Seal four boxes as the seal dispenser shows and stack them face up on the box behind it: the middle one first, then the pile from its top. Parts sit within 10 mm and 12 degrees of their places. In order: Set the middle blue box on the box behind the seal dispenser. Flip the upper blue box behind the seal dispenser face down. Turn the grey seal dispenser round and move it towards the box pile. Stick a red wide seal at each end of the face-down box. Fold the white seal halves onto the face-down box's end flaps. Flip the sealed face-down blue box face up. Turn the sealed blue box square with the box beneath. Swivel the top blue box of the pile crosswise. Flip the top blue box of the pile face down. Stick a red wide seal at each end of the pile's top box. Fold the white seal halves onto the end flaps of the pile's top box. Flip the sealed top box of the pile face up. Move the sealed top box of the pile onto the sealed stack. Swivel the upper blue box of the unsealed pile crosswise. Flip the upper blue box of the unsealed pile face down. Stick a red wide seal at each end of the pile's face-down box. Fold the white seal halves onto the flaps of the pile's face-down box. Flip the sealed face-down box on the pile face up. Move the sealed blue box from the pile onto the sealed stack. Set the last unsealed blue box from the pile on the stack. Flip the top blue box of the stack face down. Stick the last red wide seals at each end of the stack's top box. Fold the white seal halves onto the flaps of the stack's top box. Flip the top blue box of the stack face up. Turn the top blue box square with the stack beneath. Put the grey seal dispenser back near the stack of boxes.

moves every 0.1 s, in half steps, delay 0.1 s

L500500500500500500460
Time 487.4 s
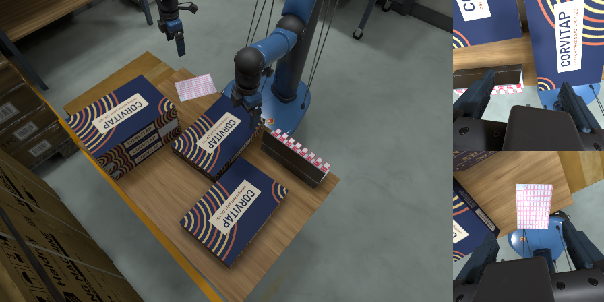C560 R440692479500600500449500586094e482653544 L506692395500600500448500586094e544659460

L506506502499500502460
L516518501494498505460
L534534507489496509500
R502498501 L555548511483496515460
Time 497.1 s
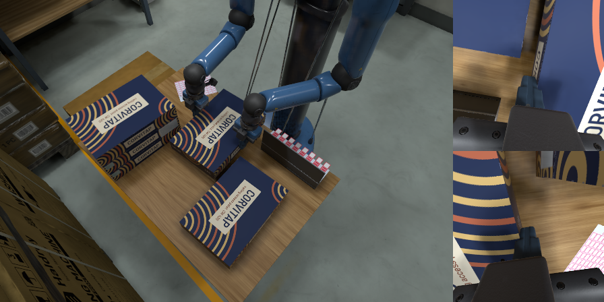C560 R458741432493600501421493562000e504676500 L505742395486599491422494562000e589676424

R500482490497504498500 L476478496503506507500
R491468484495510497500 L461466483504512508500
R484454477493516493500 L443454466504518508500
R479448466490522490500 L429446451504522508500
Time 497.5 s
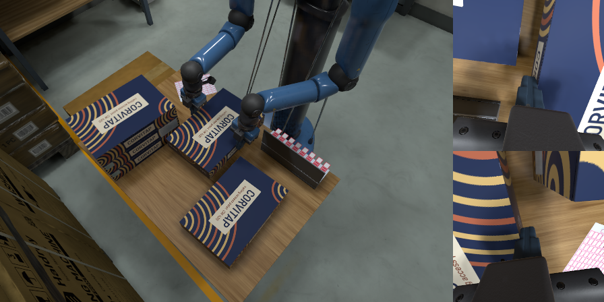C560 R455735431495600499426497567000e503676497 L500736390484598494427492568000e584676422

R483456454490524490500 L428450436504526508500
R491468443488524489500 L435460426505528506500
R505478433487526491500 L446472417504530505500
R517484426485528490500 L456480412504530505500
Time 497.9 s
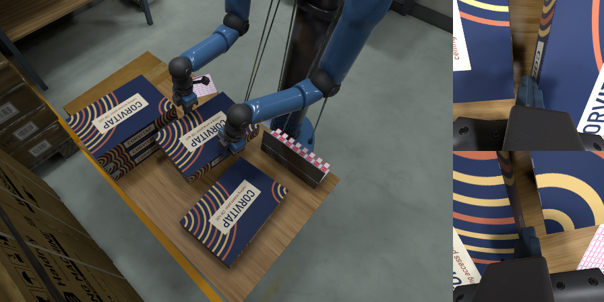C560 R452729421501600493440506580000e498676490 L487729373482598499442490581000e567675414

R532490422482528490500 L469488408502530504500
R544492419481530492500 L477492406502532504500
R555496417481530492500 L488496409502534504500
R565498416481530492500 L497498413502534504500
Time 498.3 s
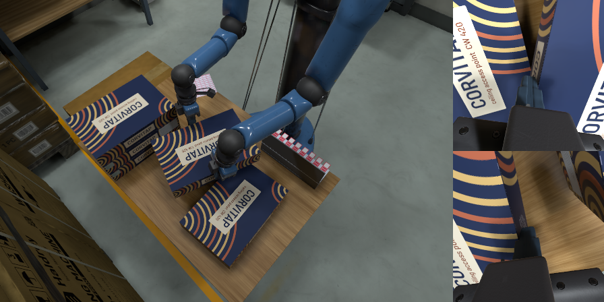C560 R460729406503598483460517590000e497676486 L483728351482598503462490592000e555671400

R576500418478532492500 L505502419503534502500
R582500423477532494500 L511502427503534502500
R588500429478532497500 L518504439503534502500
R591500434478532497500 L522506447503534502500
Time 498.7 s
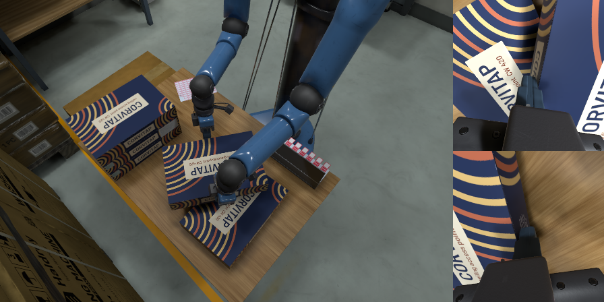C560 R477731391500596471484529594000e499676486 L485730332482598508486490598000e549664387

R594502438478530497500 L528508456504534501500
R594502441480528498500 L532508464506532499500
R590502448478526500500 L532510471506528499500
R578504454480524501500 L528512480506526499500
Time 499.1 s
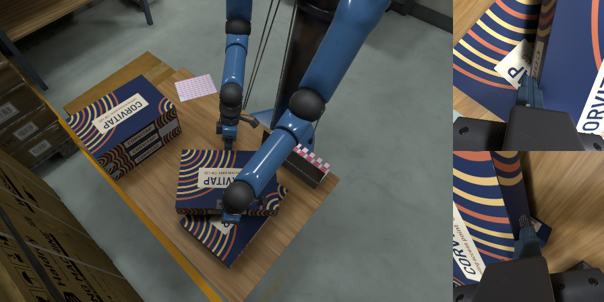C560 R496734381493591460504540591000e502676485 L492732322485598513509488599000e547659378

R550506466486514500500 L519516494506516499500
R522506479490506500500 L511516502504508501500
R507504490 L504512505
R504504498496500499500 L499506504
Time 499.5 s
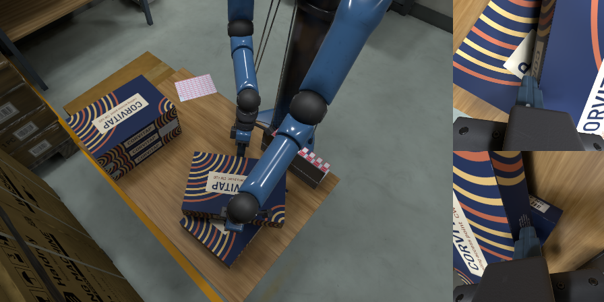C560 R503736378490589456511545588000e503675483 L494735319486598514516488598000e546656374

R504502508 L499500494
R506500516 L499498484
R505494521 L499494480
R503490517 L499488484
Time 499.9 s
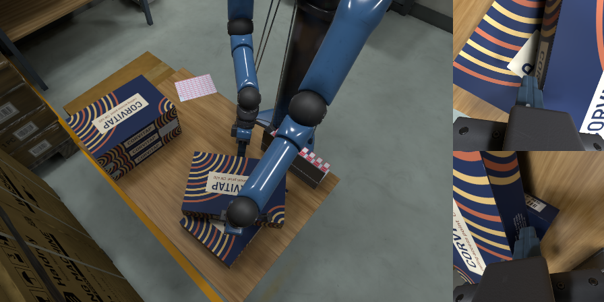C560 R504735381490589455511546588000e503676487 L494735316486598516517486598000e545652370

R500494510 L498492492
R501496503 L499496497
hold
hold
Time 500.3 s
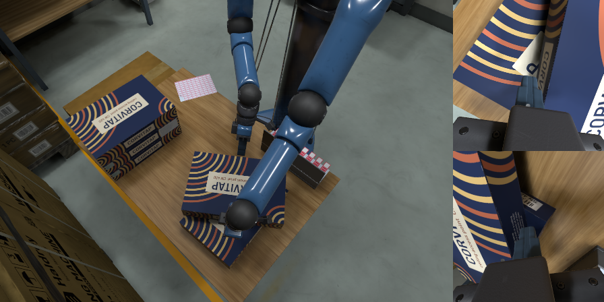C560 R504735382490589455511546588000e502676488 L493734315486598516517486598000e544651369

R493488503499492502500 L513494492502492501500
R483472503498482506500 L529486486503482502500
R467454502498470511500 L549474478507470507500
R453442494496458512500 L566464475510458514500
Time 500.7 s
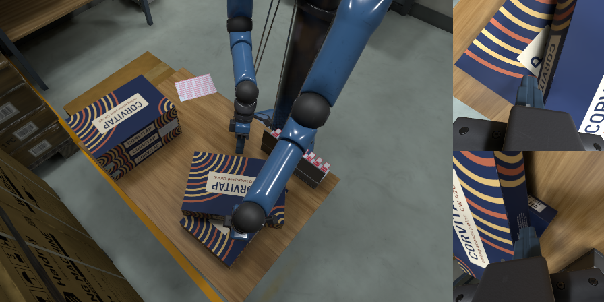C560 R500729382493588453497547588000e502676490 L499731312481597517504484599000e550654370

R443446480496448512500 L579460484513452516500
R438458467497446515500 L583464499516450519500
R433474456494446515500 L581468512517450517500
R430486450494444515500 L579474526517452517500
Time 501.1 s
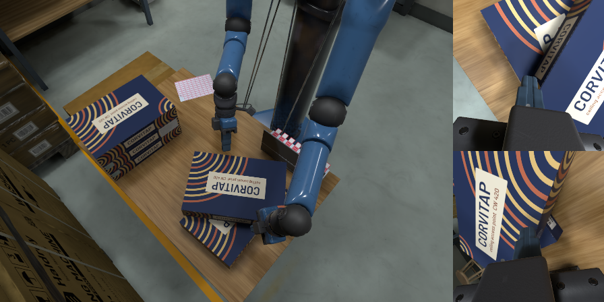C560 R484719374505586449454548575000e500676484 L519722312460590516467470589000e565664377

R429492448491444516500 L577482541519452518500
R428496450490446515500 L571490549520452516500
R428500453490446515500 L564496556520452516500
R429502458487446515500 L558502560520452516500
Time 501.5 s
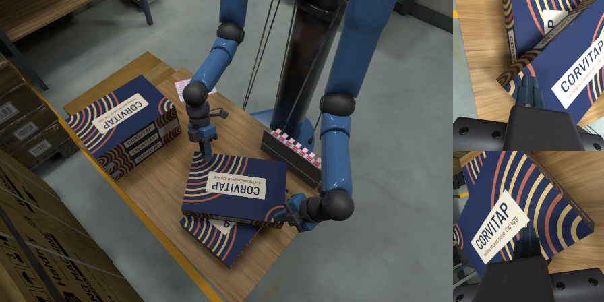C560 R470719365517583447426546550000e491672470 L533720321446583512445454570000e576672394

R429506466485446514500 L552510562522452518500
R430508471484446516500 L546514563521454519500
R434512476484450516500 L541512564519456518500
R442516482485456514500 L536510561517460514500
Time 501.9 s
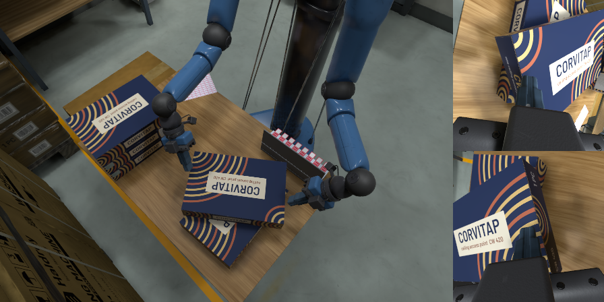C560 R455721358529580447409541511000e479664457 L544722335432574502433437539000e580676414

R458512490489466512500 L529508546515470510500
R473508496493478507500 L517506529510480507500
R488504499498490503500 L508504513
hold
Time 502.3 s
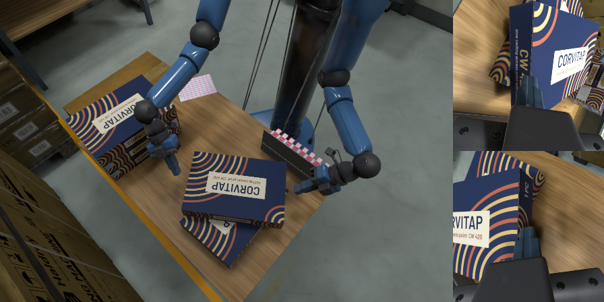C560 R448723356535578448407536492000e472659451 L548723342429570495431431523000e579676424

hold
R500500500500500500500 L500498500500500500500
hold
hold
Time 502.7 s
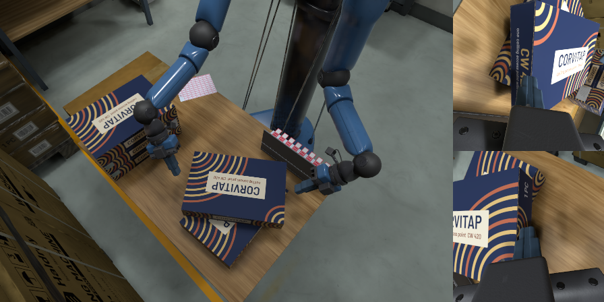C560 R448723356535578448407536492000e472659451 L548723342429570495431431523000e579676424

R506510499 L496514502
R513526499 L492528502501502503500
R517542497 L486542503
R521550498 L482552502500500500500
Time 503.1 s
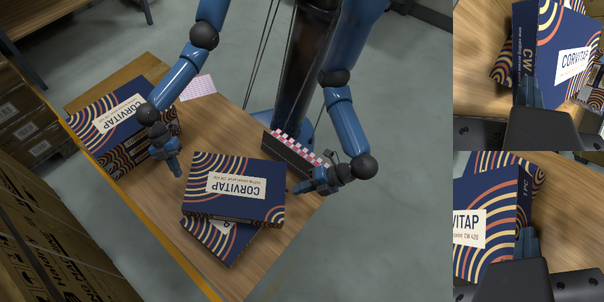C560 R451730356535578448407536492000e472658450 L546731342428569496432430524000e579676423

R524542497 L478544504
R524528497499500502500 L476528503
R519512496 L479512505
R517502500 L485500504
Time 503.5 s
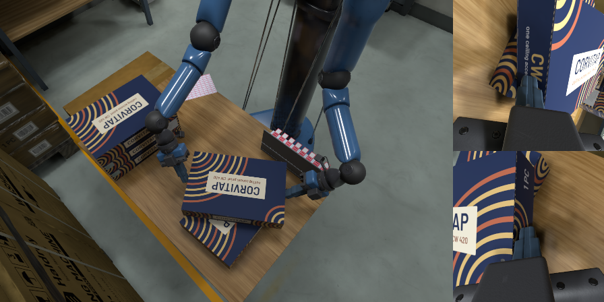C560 R455735355534578448407535492000e473658449 L542736343428569496432431523000e579676423

R516492499 L488492504
R513482499 L488482504
R513478499 L488476504
R514478500 L489478505
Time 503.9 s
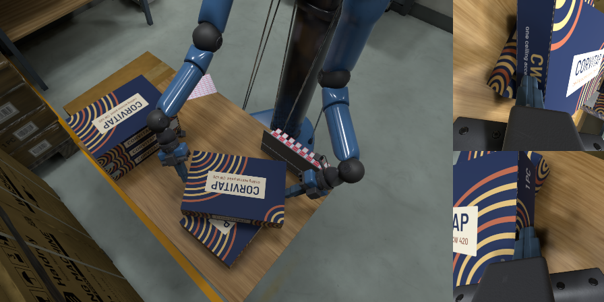C560 R455733355532579448406534493000e475660451 L541733343429570496431432523000e579676424

L492484504
R514494500
R514498500
hold
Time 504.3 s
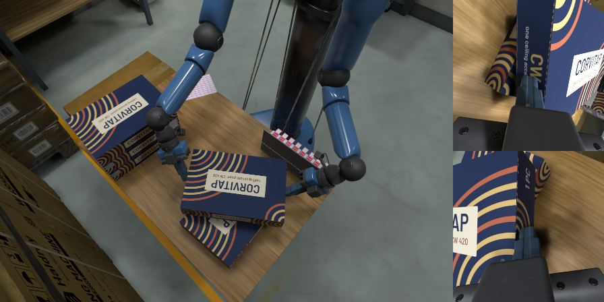C560 R455731355532579448406533493000e475660451 L541732343429570496431432523000e579676424

R513496502 L489494502
R509490508504498491500 L484488506506504509500
R505486518510498485500 L477482509513506514500
R499478526515498481500 L472476510522510518500
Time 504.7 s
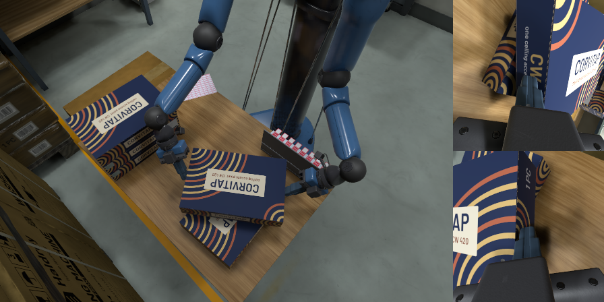C560 R454730357535580451407537494000e474660451 L540730344427568500434428521000e579676422

R495472533520500478500 L467468513529512522500
R492468536521500473500 L465464512530512523500
R493466539522502471500 L465464512532512524500
R493464539521504473500 L465464512532510524500
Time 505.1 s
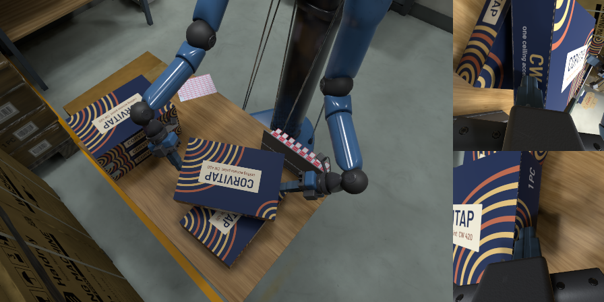C560 R450724365547580463415552503000e468656449 L534724345418554520447416509000e580676412

R494464537521504473500 L467462513533510523500
R496464538521506473500 L468460512534508521500
R497462537519508472500 L469460510534506521500
R498464535519508472500 L470462508534504521500
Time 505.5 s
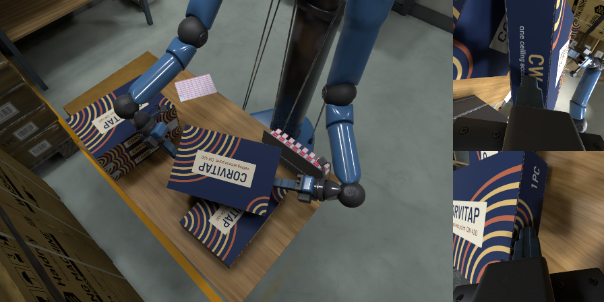C560 R447717374560575472426565517000e462653449 L529717347413534536460409489000e579675403

R502464533519510472500 L470462508535504519500
R503464531519512472500 L469460506535504517500
R508466530519512472500 L472460502535502517500
R512468525519514469500 L474462499536500515500
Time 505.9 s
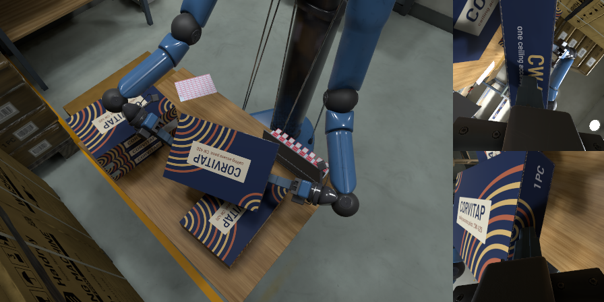C560 R445710381571567477442574534000e458651450 L524709347411513544471411466000e578673396

R514470522519516469500 L478464497538498512500
R518470520519516469500 L481466492538498509500
R523472516517516468500 L485470490536496508500
R525474510517516468500 L490472486535496505500
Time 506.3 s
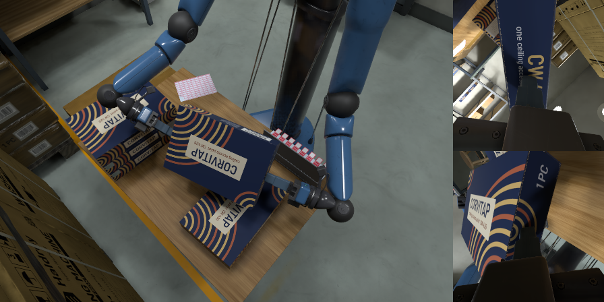C560 R447704386582552475467578553000e455651452 L521702344409493542478424439000e578671391

R527478507519518469500 L494476484536496501500
R529480500519518469500 L498478479536494498500
R531480497517518468500 L500482478534494497500
R531480494517518468500 L502484480532494495500
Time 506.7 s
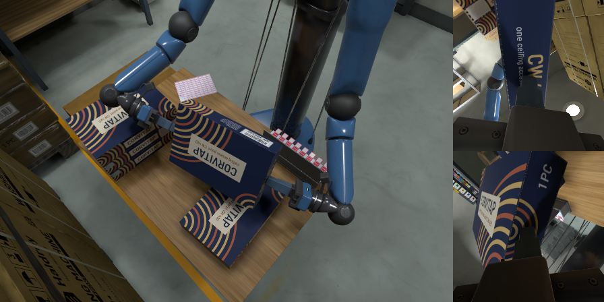C560 R451700386587539471489575565000e456652455 L522699339408486536479440423000e578671389

R530482492517518468500 L504488481532494493500
R530486489519518469500 L504490481531494490500
R529488486519518472500 L505490479532494488500
R529486483519518472500 L506492480531494487500
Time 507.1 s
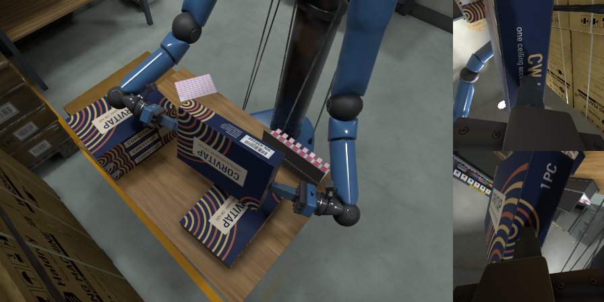C560 R455698385590524463514564575000e459655457 L524697333405486528479462410000e579670389

R530488482519518469500 L506494480529494486500
R526490479519518469500 L506496480529494486500
R526492477519518472500 L507498483529492486500
R525492474521518473500 L507498483529492483500
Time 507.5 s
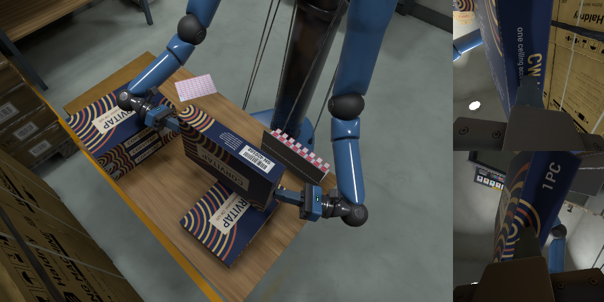C560 R460696381587512453537547580000e462659459 L526697327402492520482486403000e581671390

R525494474523518474500 L507500486530494482500
R524494473523518474500 L507502486529494483500
R525496471523520474500 L507504486527492482500
R523500470524520475500 L507506486528492480500
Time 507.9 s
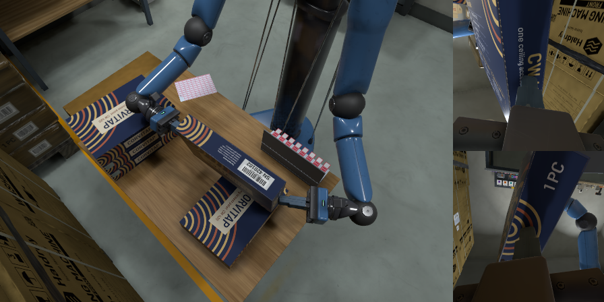C560 R463696375581505442556525579000e468663462 L529698322401503513488509401000e582671391

R520502470525518478500 L508508488528494480500
R520504470525518478500 L510508490528494480500
R519506469526520479500 L510510490528494480500
R518510471528520480500 L511514491528492480500
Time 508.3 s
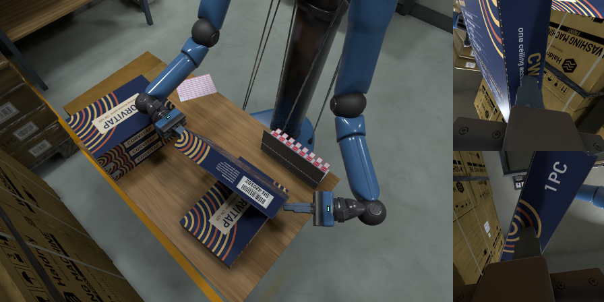C560 R465698370572505431569499572000e473666465 L533701318402516509497531405000e583671390

R518514471527520482500 L511516491526492479500
R518518474529520483500 L511518491526494479500
R517522475529518483500 L511522491526494479500
R519526476530518484500 L513526492525494478500
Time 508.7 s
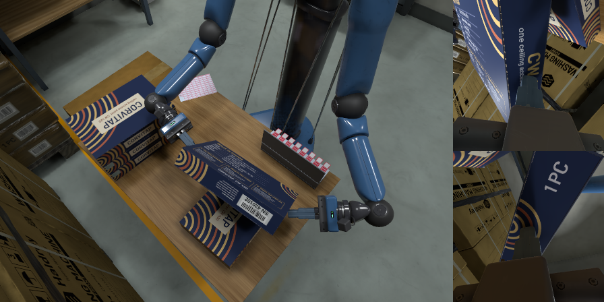C560 R467702365563512423577475559000e479669468 L537706315405531507510549413000e583670389

R519532476530518484500 L512530494526494477500
R519538479529518486500 L511532495524494475500
R520542482531516487500 L512536496524494475500
R523544484532514486500 L511538498525496474500
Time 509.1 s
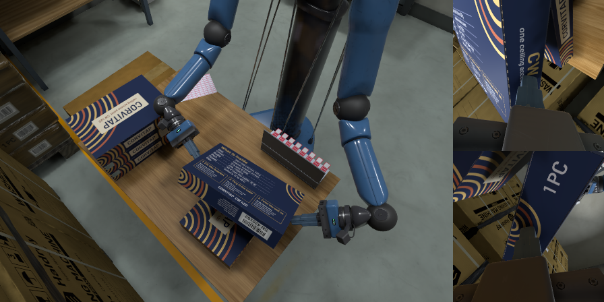C560 R470711361554526420580456539000e483670469 L541714313412547509525560424000e583669385

R523546484533514487500 L509540497525496474500
R525548485532514488500 L510544500524496473500
R525550488532514488500 L510546500524496473500
R527550489534512489500 L511544502524496473500
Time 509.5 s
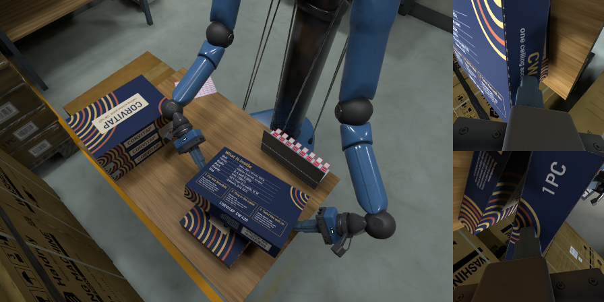C560 R473723359547542422579441516000e485670468 L545724311424563515542565437000e583666379

R526548491533512491500 L509544504521498473500
R525544493527508492500 L505542506519500476500
R523540494521506495500 L503536507514500483500
R516528494511502495500 L497526508508500491500
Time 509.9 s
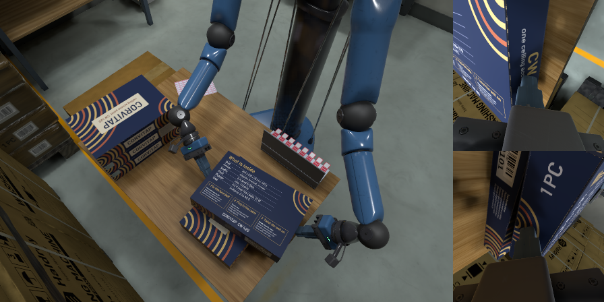C560 R476734358543556429577436496000e485669464 L548733310437574522555563446000e581662372

R511514495502500497500 L494518508
R504502498 L499508504
R498496503 L506498502
R492486509 L511486495
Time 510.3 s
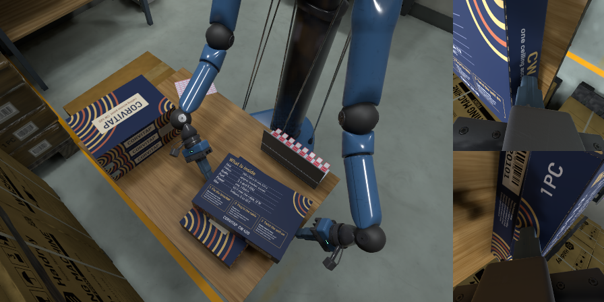C560 R476736358544557430576435495000e484668463 L549736310438575523556563447000e582661370

R488474511 L514472490502500501500
R489468509 L513466492
R492468504 L508468498
R496480502 L503480499
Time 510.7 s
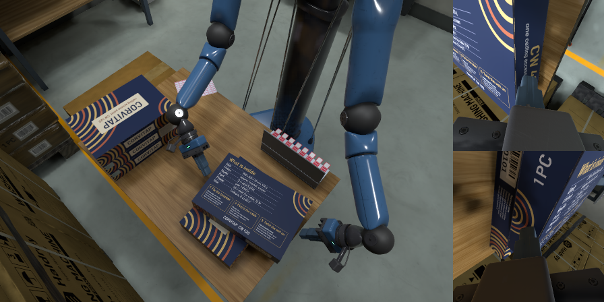C560 R473730360544556430576435496000e485670466 L551729308438574524556564447000e583661370

hold
R500498500
hold
R500498500500498500536 L502498501500500500540
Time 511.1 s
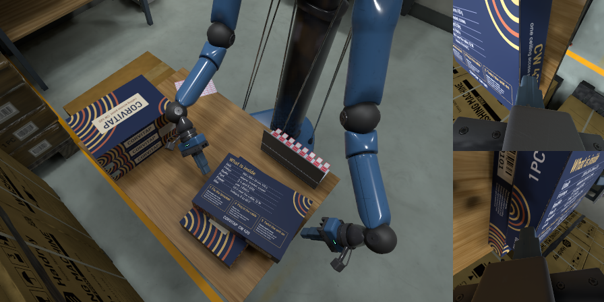C560 R473729360544556430576435496000e485670467 L551729308437574524556564447000e583661370

R499494504498494506500 L503494502498504499500
R498490511496488512500 L503490507494508498500
R495486521492476522500 L501484513491514496500
R492480529488466531500 L502480518487520494500
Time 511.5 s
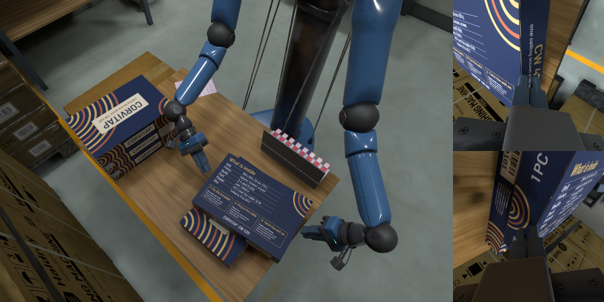C560 R473727363546558433582443506020e485670468 L552727310440576524554561441020e582663373

R491476535486462534500 L501476523483524493500
R491476538487460537500 L500476529483526493500
R488476538487458537500 L498478530484526491500
R488474538487458537500 L497480532484526491500
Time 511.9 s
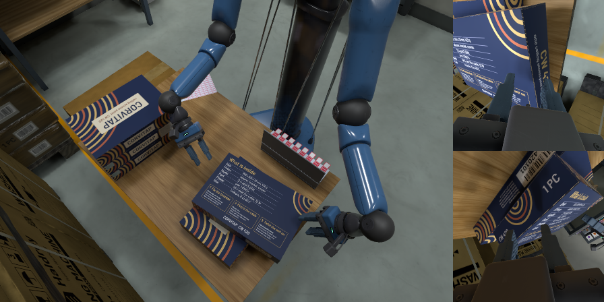C560 R470722371548565441588469537036e486671471 L552722315450583525544549425040e580667380

R488474538487458537500 L496484534483526493500
R488474538488458538500 L494486537485526494500
R487472537488458538500 L492490540486526493500
R486472539488458535500 L492494543484526491500
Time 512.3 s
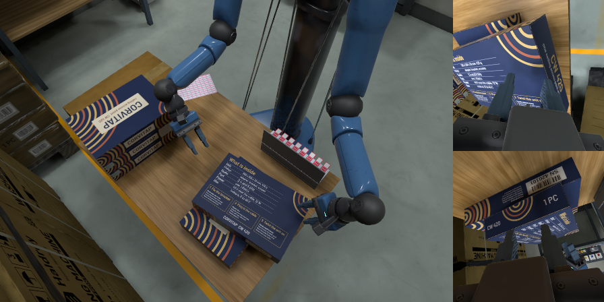C560 R467715380545574450573502568036e487673474 L550719324461589522528535411040e578671390

R484472537488458535500 L491498545485528494500
R484470537488458538500 L490500546486528493500
R485470536488458538500 L489500548486528493500
R485470536489458536500 L489502548486528493500
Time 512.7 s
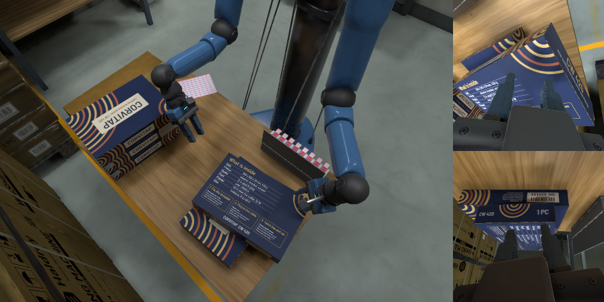C560 R464710387538581456548524584036e488673477 L548719333469593519512524404040e577674401

R482468536491458538500 L492502550487528494500
R482466536491458538500 L494500551487528494500
R483466535491456538500 L493498553488528492500
R483466535492456536500 L494498554488528492500
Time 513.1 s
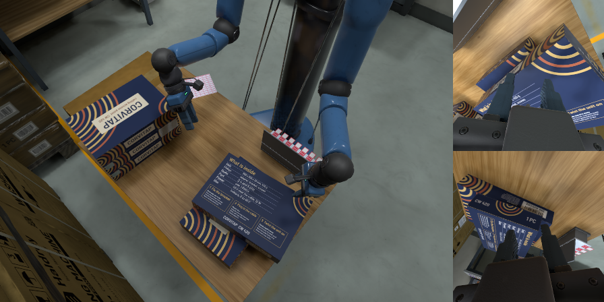C560 R460701396526588461504540592036e490674480 L546719346480597515489513401040e577676412

R483464535492456536500 L497496554488528492500
R482462534491458538500 L497494554490530493500
R482460534491458538500 L499494555490530493500
R485460533494456537500 L501494554491530492500
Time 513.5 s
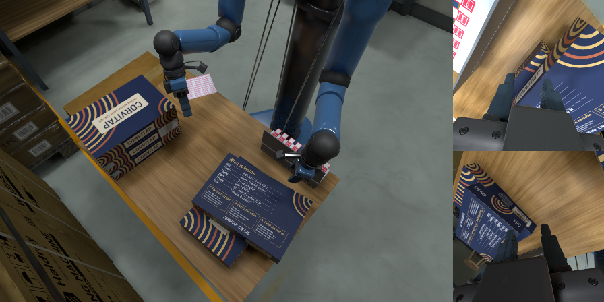C560 R456694403514591461468541585036e492675483 L546718357487599511470506405040e580676424

R483458532494456537500 L503494556491530492500
R483458532494458537500 L506496555490530493500
R483458532494458537500 L509498554492530494500
R484458530494458537500 L511498554493528493500
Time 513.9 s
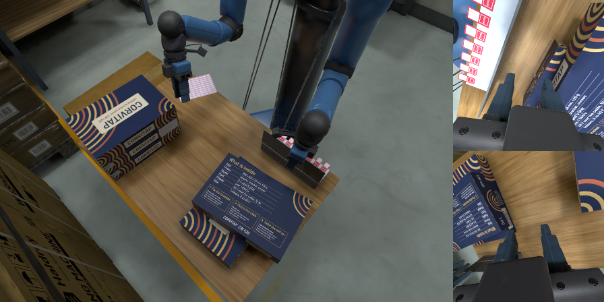C560 R452685410501591459432531567036e494675486 L547717369495600505449502414040e587675435

R486458527496458538500 L514500551492528494500
R489462524496462534500 L513504545493526495500
R490472518497472525500 L511504534495518497500
R493482510499482516500 L508502520497512498500
